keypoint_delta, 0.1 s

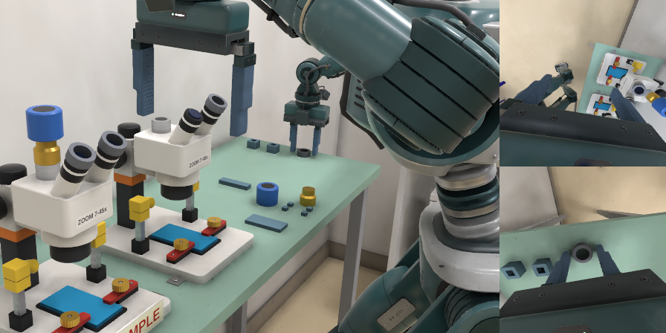R 169 540 1607, 0 100 0, 92 0 -38, 49. L -56 189 668, -1 100 1, -87 -1 48, 110. Base. Camera 541, 2 35 94, 100 -4 0

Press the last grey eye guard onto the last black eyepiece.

R500503500500500500500500500 L500500500
